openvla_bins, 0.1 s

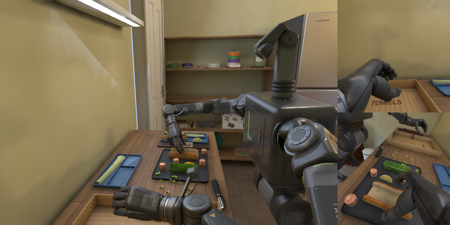R 77 189 1152, 45 88 14, -21 26 -94, 88, tips 15 -5 125, 24 98 125, 7 98 125, -10 40 66, -21 39 60. L -118 254 611, -54 41 74, 81 50 31, 29, tips 15 -25 125, 21 -69 126, 4 -69 125, -12 -70 121, -27 -72 109. Base. Camera 1404, -2 -97 -26

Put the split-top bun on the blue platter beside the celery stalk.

128 133 129 128 128 128 233 128 128 128 128 128 128 128 128 128 128 128 128 128 128 128 128 128 128 128 128 128 78 128 128 128 128 128 128 128 128 128 128 128 128 128 128 128 128 128 128
